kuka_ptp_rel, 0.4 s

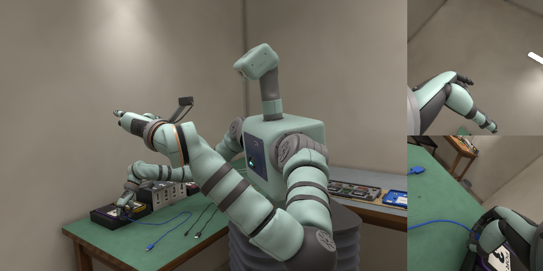R joints 32 38 -10 85 84 -85 0, 549 -275 35, -3 4 -100, 78 63 0, 0, tips 15 30 91, 16 43 92, 5 37 53. L joints 33 64 9 115 130 -44 66, 453 215 496, -7 -100 5, -98 6 -21, 61, tips 13 11 103, 13 -89 104, 5 -37 63. Torso joints 265. Base. Camera 431 951 566, -17 -97 -17, -98 18 -5

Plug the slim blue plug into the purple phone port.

R: PTP_REL {A1 0.17, A2 0.00, A3 0.00, A4 -0.29, A5 0.07, A6 0.01, A7 -0.15}
R: GRIP(3.4)
R: SET_thumb({thumb_x -1.0, thumb_y -6.4, thumb_z 0.5})
R: SET_index({index_x -1.6, index_y 11.7, index_z 1.2})
R: SET_middle({middle_x 0.0, middle_y -0.6, middle_z 5.7})
L: GRIP(60.5)
SET_base({forward -0.2, left 0.3, turn_left 0.04})
